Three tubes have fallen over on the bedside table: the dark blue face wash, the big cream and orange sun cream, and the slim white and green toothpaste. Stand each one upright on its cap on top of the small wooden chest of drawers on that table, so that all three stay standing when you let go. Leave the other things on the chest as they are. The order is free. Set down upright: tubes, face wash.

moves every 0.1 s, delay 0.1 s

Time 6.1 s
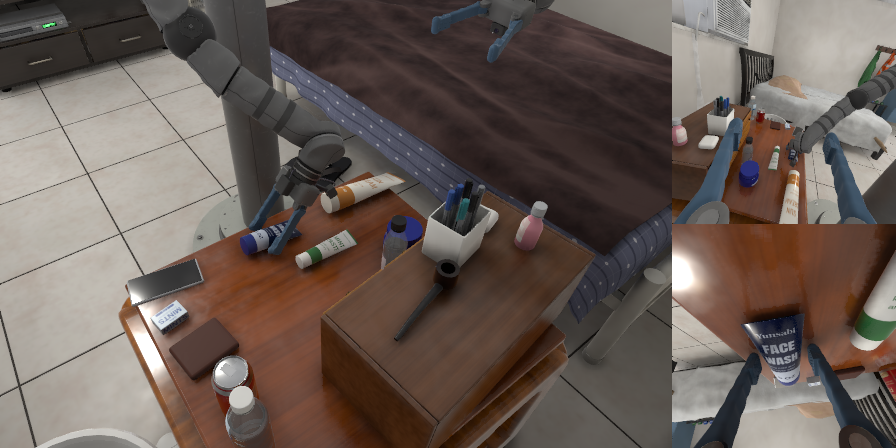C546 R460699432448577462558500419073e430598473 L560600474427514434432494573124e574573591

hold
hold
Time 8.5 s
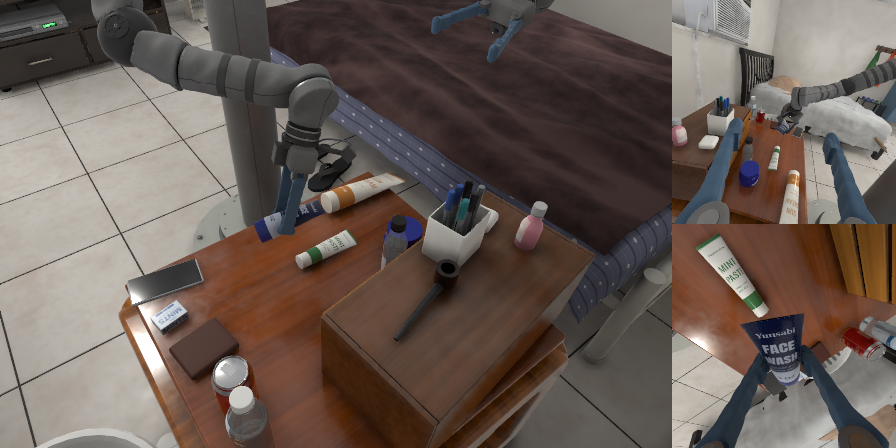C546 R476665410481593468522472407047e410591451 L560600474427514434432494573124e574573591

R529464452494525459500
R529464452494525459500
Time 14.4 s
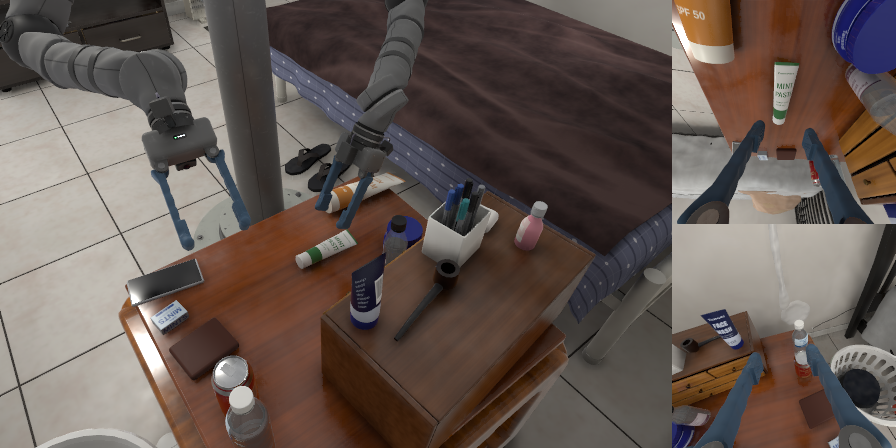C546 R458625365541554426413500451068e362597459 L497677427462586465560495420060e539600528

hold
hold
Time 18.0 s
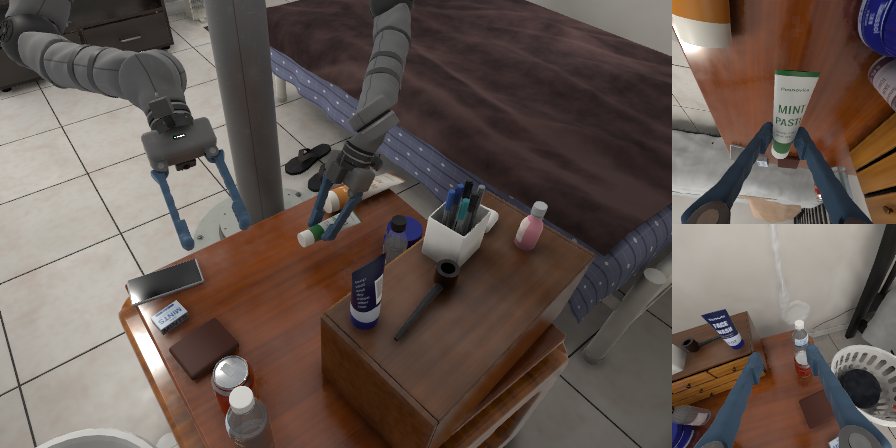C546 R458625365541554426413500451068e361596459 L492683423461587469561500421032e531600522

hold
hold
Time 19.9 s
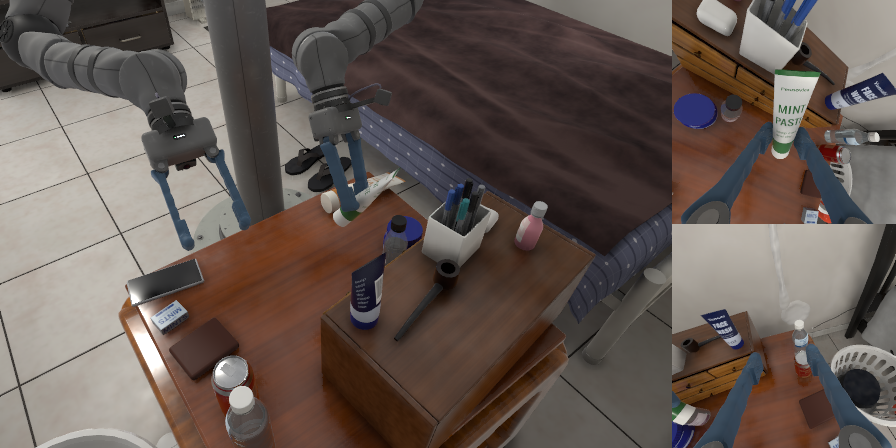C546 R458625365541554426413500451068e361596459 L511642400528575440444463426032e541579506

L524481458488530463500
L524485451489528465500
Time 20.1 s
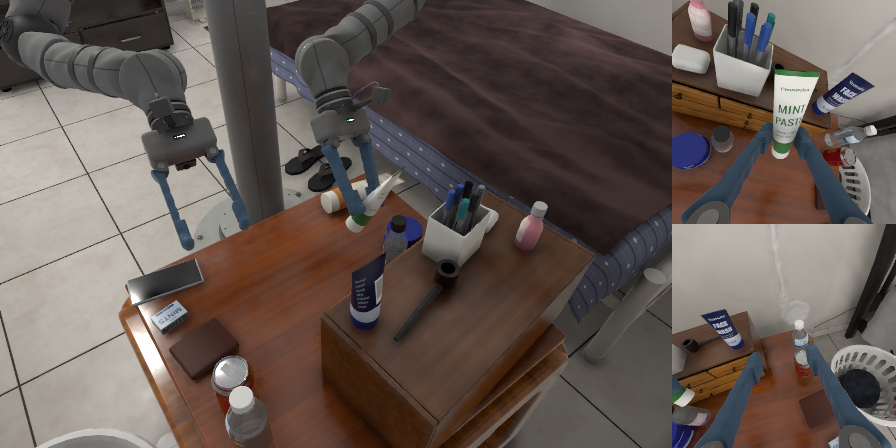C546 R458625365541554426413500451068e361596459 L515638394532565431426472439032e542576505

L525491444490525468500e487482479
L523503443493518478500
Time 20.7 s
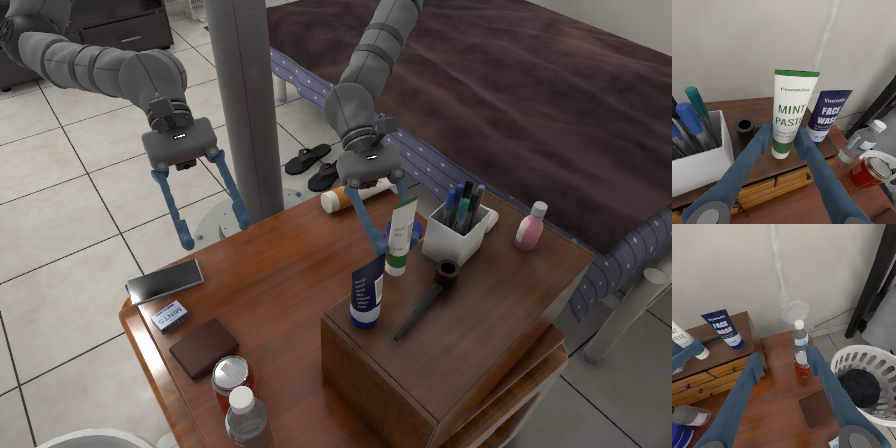C546 R458625365541554426413500451068e362597459 L525638370529543414405501468032e531571495

L501519497
L500512500
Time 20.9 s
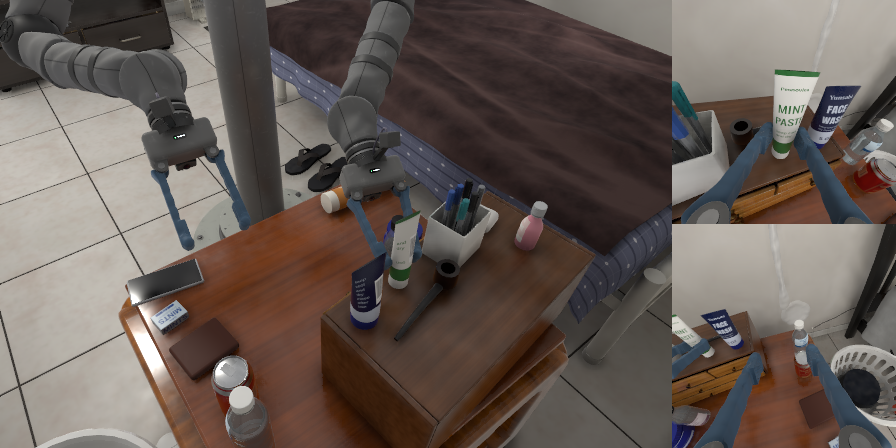C546 R458625365541554426413500451068e362597459 L526642367529543414405502469032e525573494

hold
L500504501
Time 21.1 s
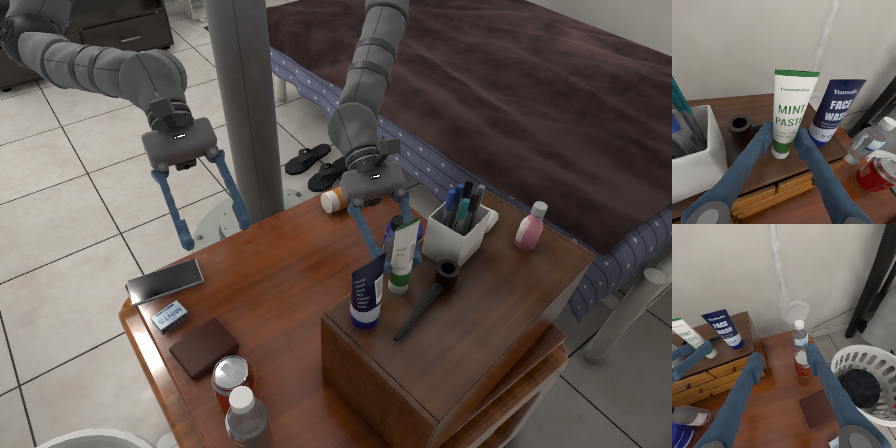C546 R458625365541554426413500451068e361596459 L526644367529542414405501469032e523574493

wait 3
L500504501501499501522
hold
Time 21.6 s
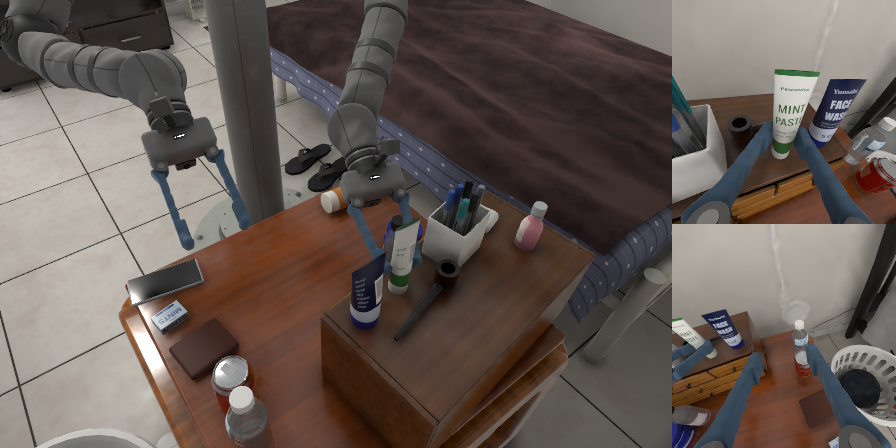C546 R458625366541554426413500451068e361596459 L526644367529542414405501469032e522574493

hold
hold
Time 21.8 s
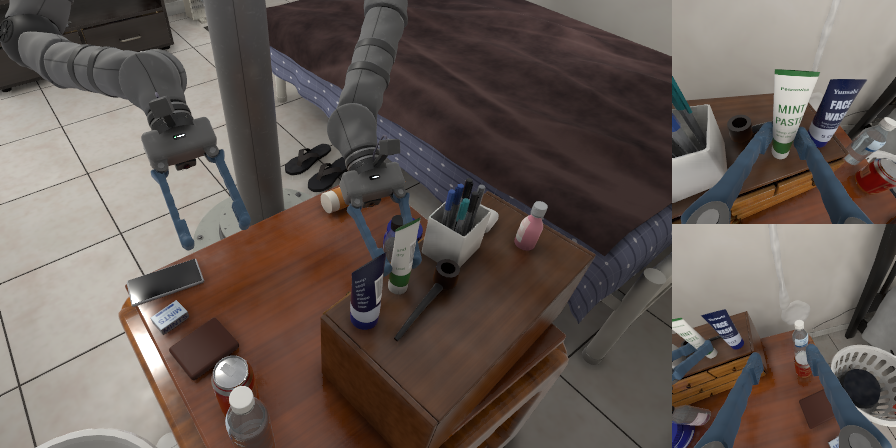C546 R458625366541554426413500451068e361596459 L526644367529542414405501469032e522574493

hold
hold
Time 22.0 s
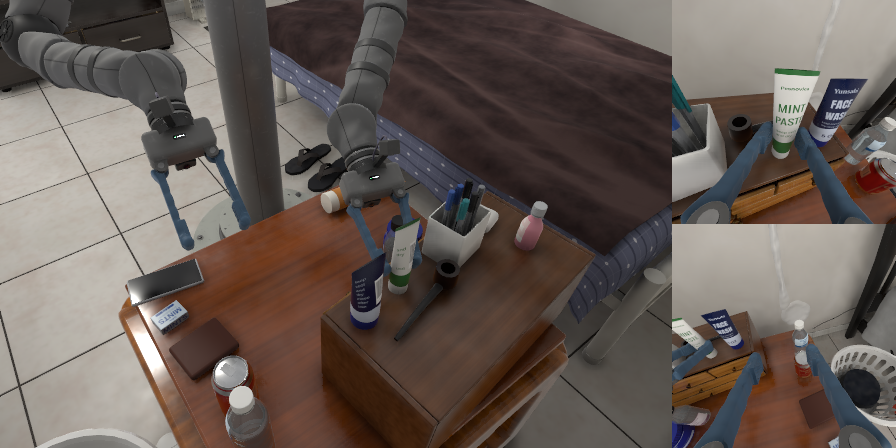C546 R458625365541554426413500451068e361596459 L526645367529543414405501468044e522575493

L499500501
L498497506
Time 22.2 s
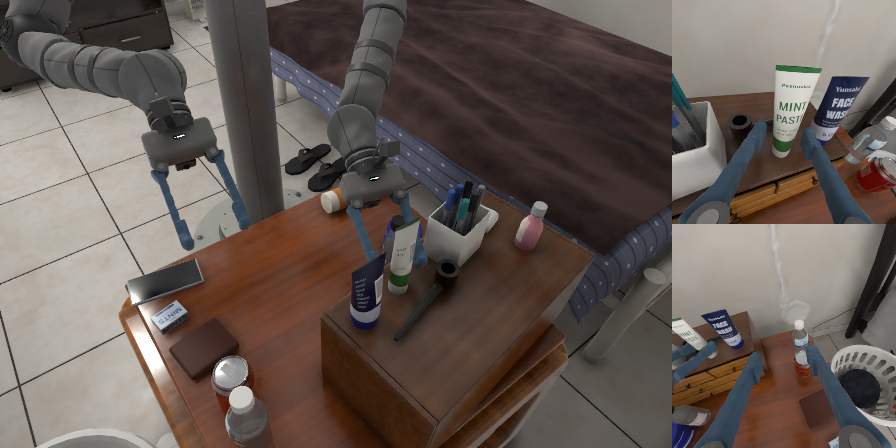C546 R458625365541554426413500451068e361596459 L526645367529543415405501468054e522575493

L496493512
L495490518
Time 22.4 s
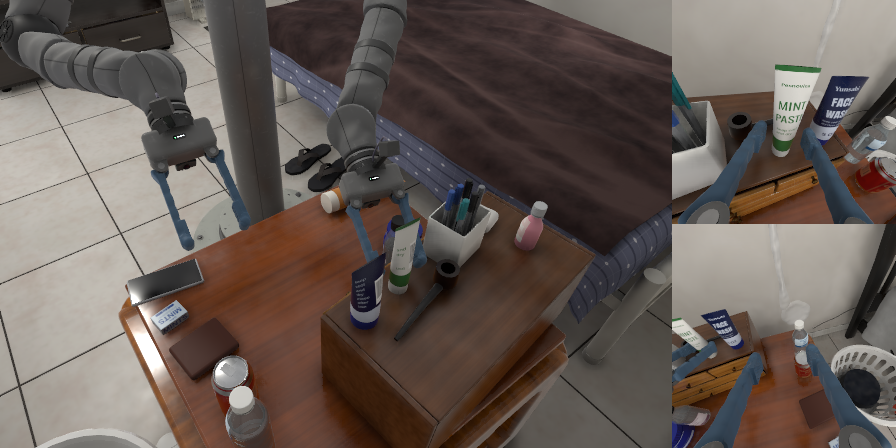C546 R458625365541554426413500451068e361596459 L526645368529543415405501468054e523575494

L493487523
L490484533500500501500
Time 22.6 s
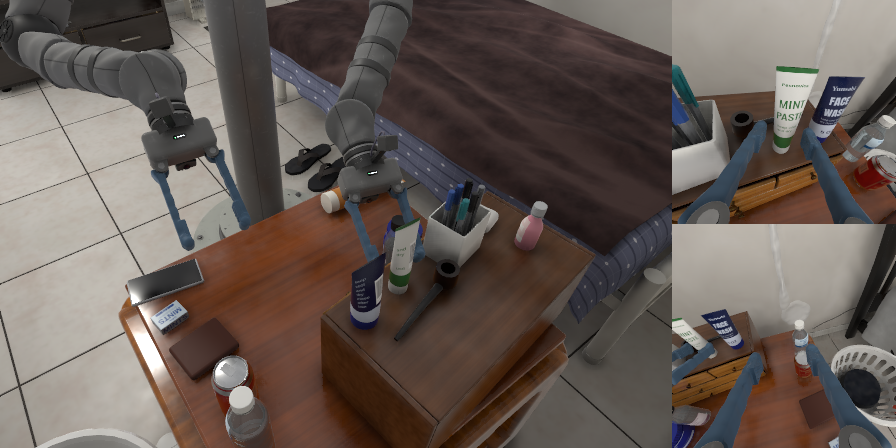C546 R458625365541554426413500451068e361596459 L525644370529543415405501468054e527574495

L489482544501498504503e546497525
L488484557504493513500e549498531
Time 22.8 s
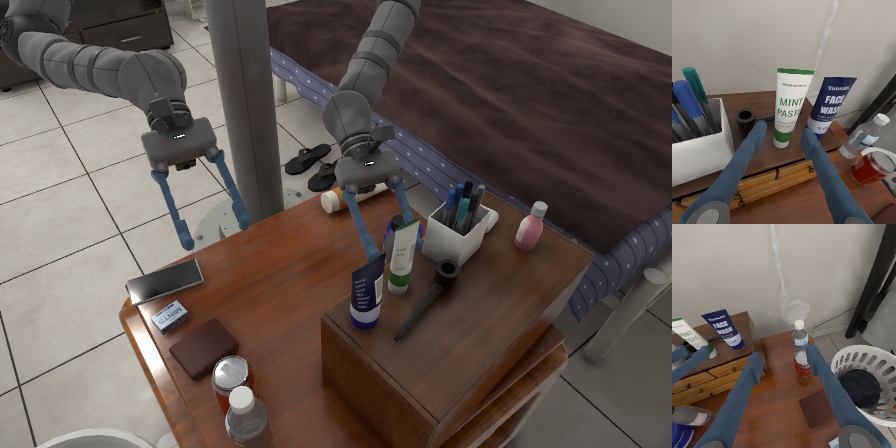C546 R458625365541554426413500451068e361596459 L524641374529543415405501468054e533574498

L489488566507487522505e546501535
L491495570510482531500e540505537
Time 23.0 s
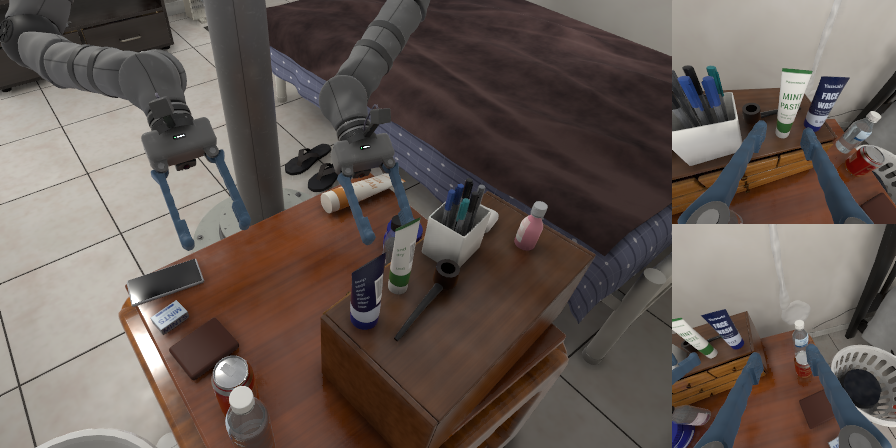C546 R458625365541554426413500451068e361596459 L522639382529545416406497466054e541573502

L493501570512478536504e535507537
L495507568513477539500
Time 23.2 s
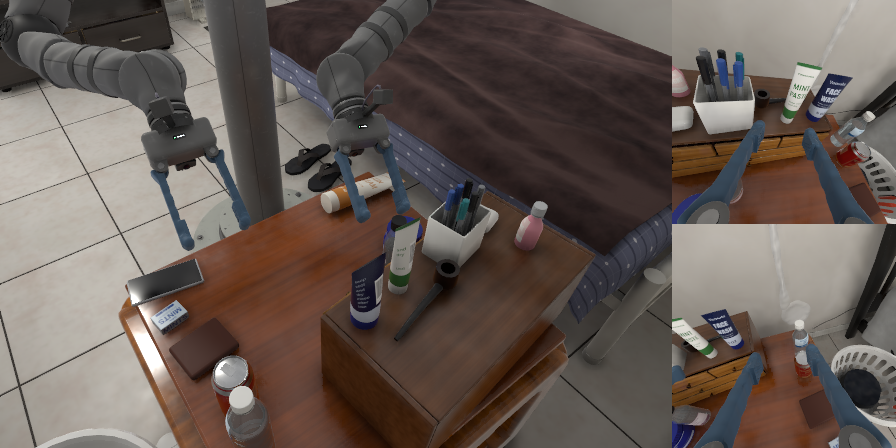C546 R458625365542554426413500451068e361596459 L520637393529554421411485458059e548574508

L497513567514476540503
L498517566514476540500
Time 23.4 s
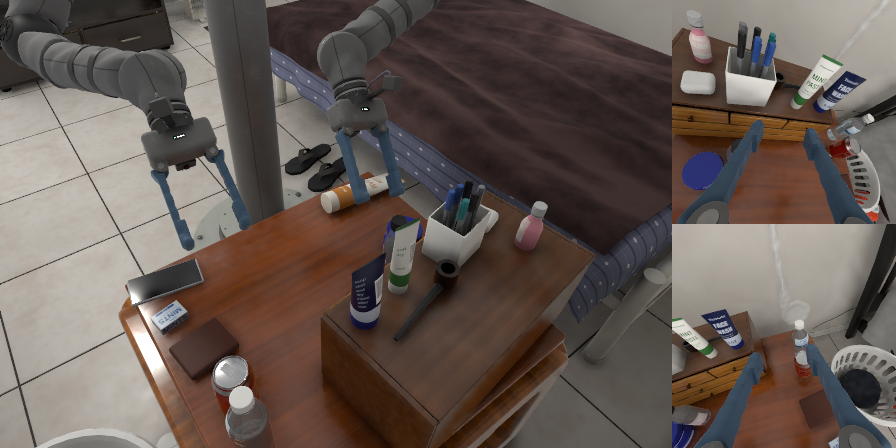C546 R458625365542554426413501451068e361596459 L520638404526564428421471446063e554575514

L499520566514476540503
L499523565514476540500
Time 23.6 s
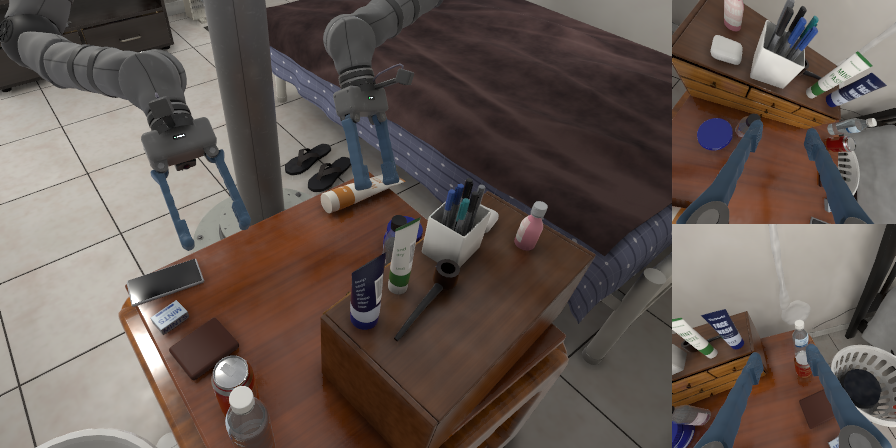C546 R458625365542554426413500451068e361596459 L519640414519574436436460434066e558576521

L500524564514476540503
L500526562514476541500
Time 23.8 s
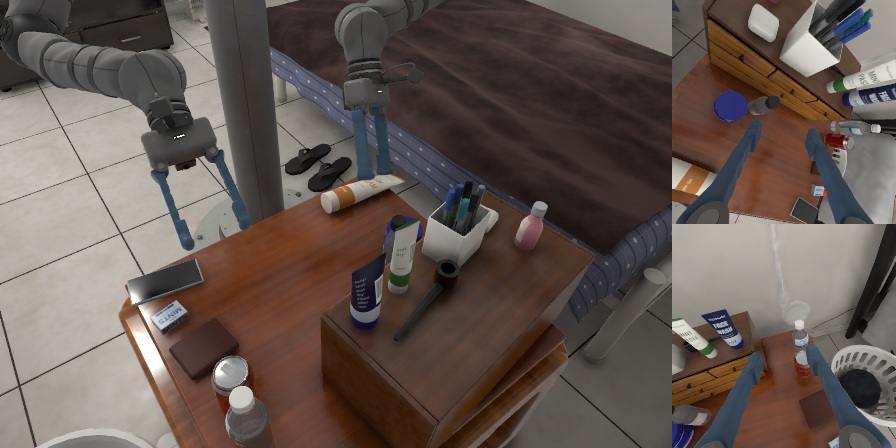C546 R458625365541554426413500451068e361596459 L519644425510582444455453424069e562578528

L501528561514476541503
L501530560514475541500
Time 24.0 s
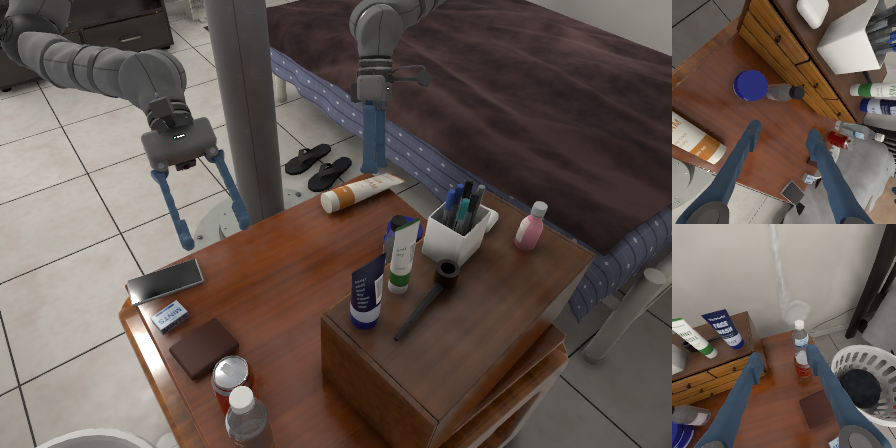C546 R458625365541554426413500451068e361596459 L519647435499587450475452416072e566578536

L501531559514476541500
L502532557514476541500
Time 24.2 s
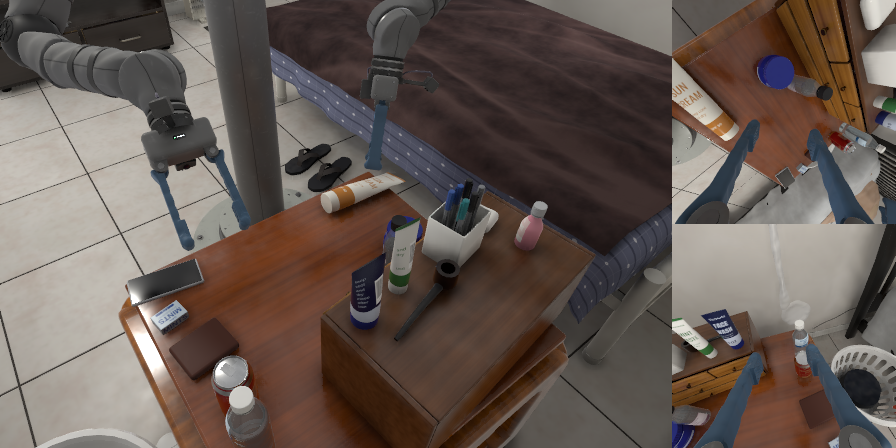C546 R458625365541554426413500451068e361596459 L519652444486589456497455411075e569578544

L503533555514476541505
L502536554513476540500
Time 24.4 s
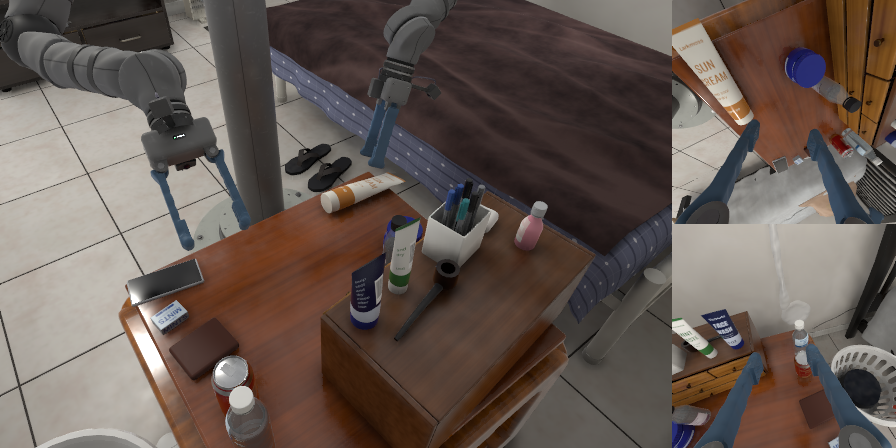C546 R458625365541554426413500451068e361596459 L519657453472587460518464408075e572578553

L501540552512476538500
L499545544509481531500
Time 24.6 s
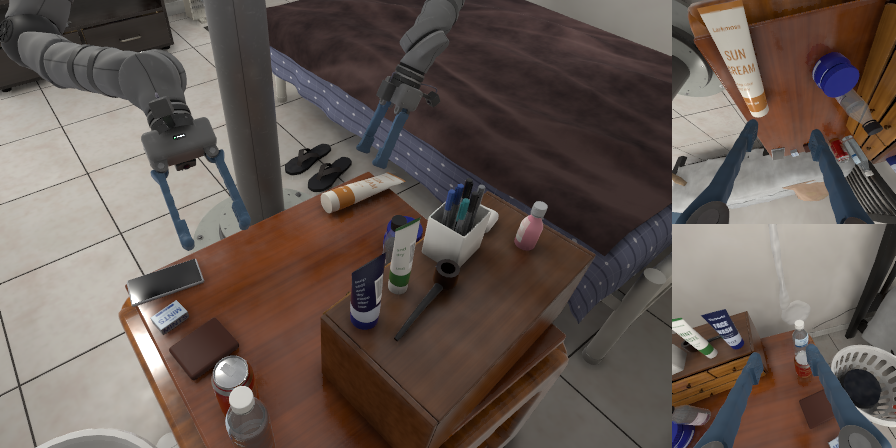C546 R458625365541554426413500451068e361596459 L520663462458582462536477410080e573578560

L496547535507486522500
L493542520504492513500
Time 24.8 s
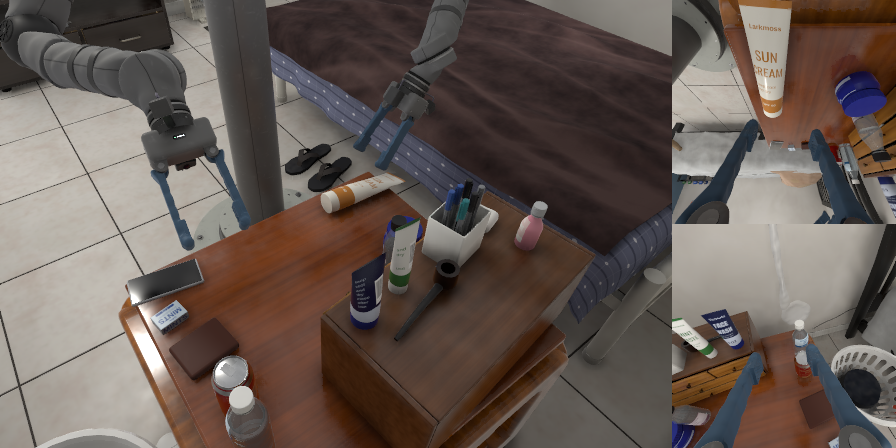C546 R458625365541554426413500451068e361596459 L519669470447576462550491414080e572581567

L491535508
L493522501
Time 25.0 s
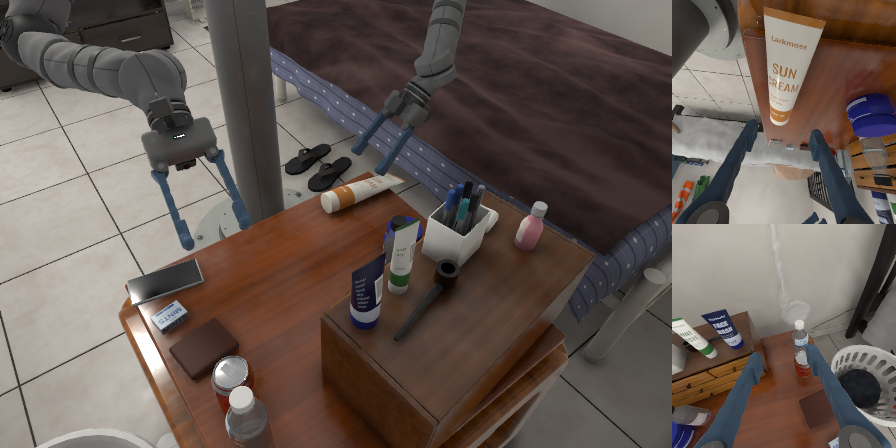C546 R458625365541554426413500451068e361596459 L519677474442572461555499417080e569585569

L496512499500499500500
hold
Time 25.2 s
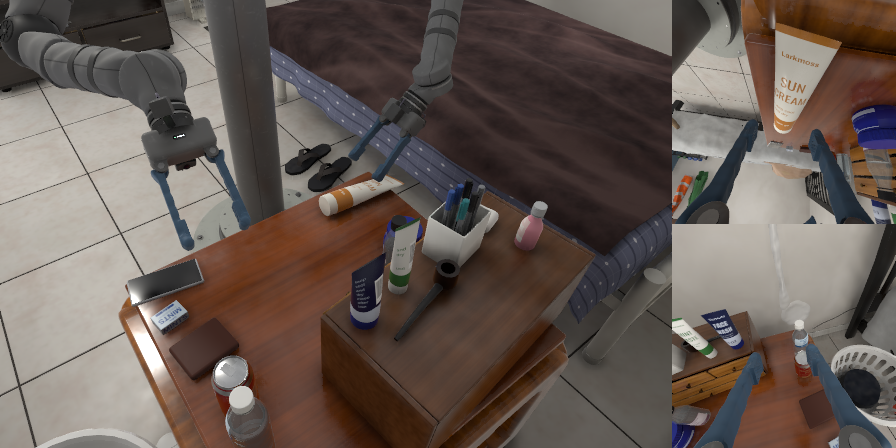C546 R458625365541554426413500451068e361596459 L517681475441570460556500417080e566588569

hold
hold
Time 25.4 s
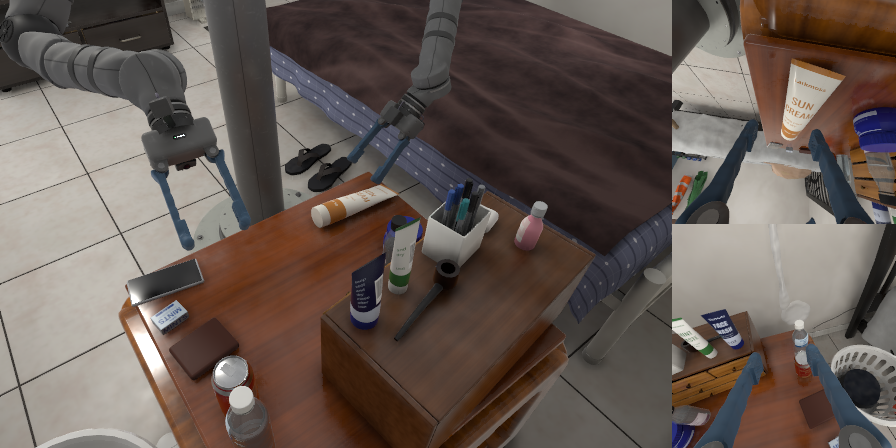C546 R458625365541554426413500451068e361596459 L517682475441571460556500417080e566589569

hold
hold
